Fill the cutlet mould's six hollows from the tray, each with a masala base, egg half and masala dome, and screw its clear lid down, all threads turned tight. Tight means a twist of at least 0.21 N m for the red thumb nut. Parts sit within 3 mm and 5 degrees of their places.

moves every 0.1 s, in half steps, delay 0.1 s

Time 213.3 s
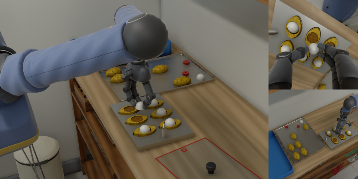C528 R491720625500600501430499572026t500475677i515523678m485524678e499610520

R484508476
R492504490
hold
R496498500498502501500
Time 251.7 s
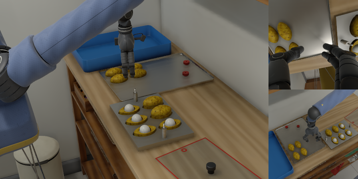C528 R478718702500600499503499400060t500458677i515541678m485540678e503592607

R456522584503510501500e492524587
R464524566502508499500
R473522547502506499500
R484514526
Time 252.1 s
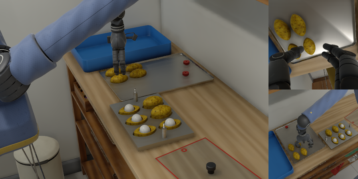C528 R470723718500600499495499400060t500458677i515541678m485540678e500596624

R493506509
R497504503
hold
hold
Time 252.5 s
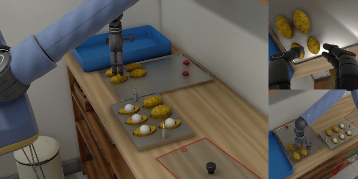C528 R469725721500600500495500400060t500458677i515541678m485540678e501597625

R496498501
hold
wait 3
R499504498
R499512498
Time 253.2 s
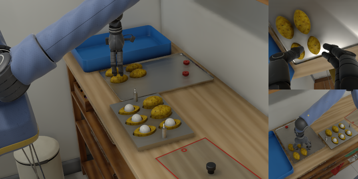C528 R469726721500600500495500400060t500458677i515541678m485540678e501598625

R500524496500498500500
R502532495500496500500
R500530496
R499524498
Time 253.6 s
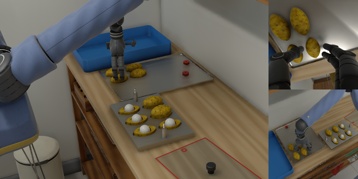C528 R470732720500600500496500400060t500458677i515541678m485540678e503602626

R497518499
R497512499
R498506501
hold
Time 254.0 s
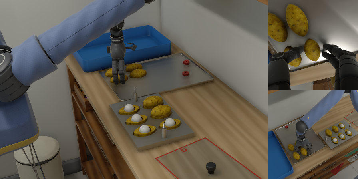C528 R470736719500600500496500400060t500458677i515541678m485540678e504604626

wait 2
Rt500505500i500495500m500495500
hold
Rt500505500m500495500
Rt500501500i500495500m500499500
Ri500495500
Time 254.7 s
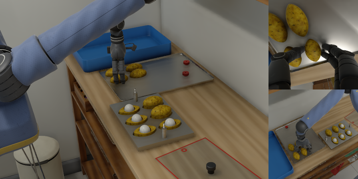C528 R470736720500600500496500400053t500462677i515536678m485537678e504604626

Ri500495500
Ri500495500
Ri500495500
Ri500495500
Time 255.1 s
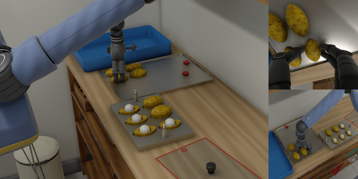C528 R470736720500600500496500400050t500461677i515531678m485537678e504604626

Ri500495500
Ri500499500
Rt500504499i500499499m500497499
Rt500506499i500498499m500496499
Ri500497499
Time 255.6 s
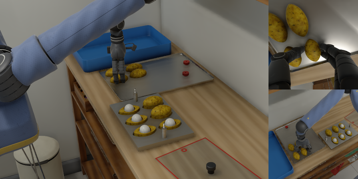C528 R470735720500600500496500400048t500462677i515528678m485537678e504604626

R496492501
R496482501t500505499i500496499
R499464496m500496499e491476488
R503444490
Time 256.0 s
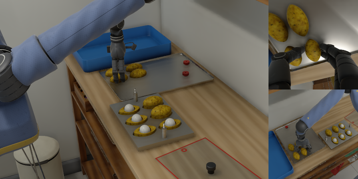C528 R470733720500600500497500400047t500463676i515528678m485537678e502601625

R508436477500498500500
R519440456
R530452434
R539464418500498500500e511480408
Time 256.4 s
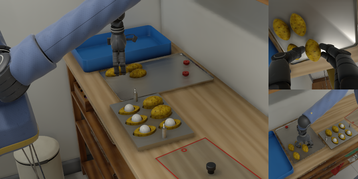C528 R473721712500600500497500400046t500463676i515528678m485536678e503594612

R543472408e510484401
R542474406e509488398
R542476406
R544480405497498499500
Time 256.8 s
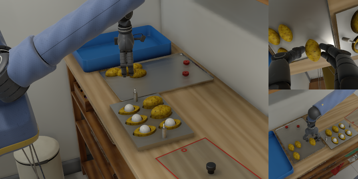C528 R483715692500600501498501400046t500463676i515528678m485536678e505590588

R546486404
R546490404497498499500e498504397
R545494402498498501500e495508395
R545496402498498501500e493514395
